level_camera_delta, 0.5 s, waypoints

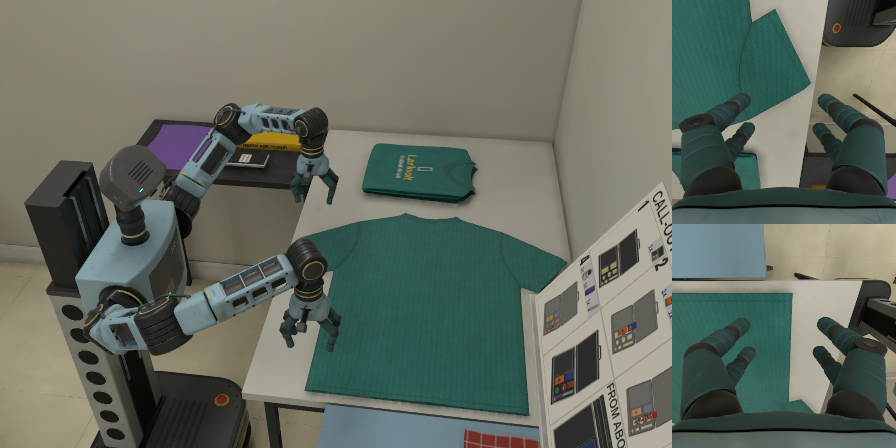R -82 1118 1047, -1 100 0, -99 -1 15, 69, tips 19 -43 131, 19 42 131, -19 42 131, -19 -42 131. L -86 1093 1549, 0 100 0, -99 0 15, 69, tips 19 43 131, 19 -43 131, -19 -43 131, -19 43 131. Base. Camera 1270, -2 61 79, 100 3 0

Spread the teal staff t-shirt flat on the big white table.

R502524500500500500490t500505500i500496500m500496500r500504500 L495530501500500500490t500495500i500504501m500504501r500496501 B500500500
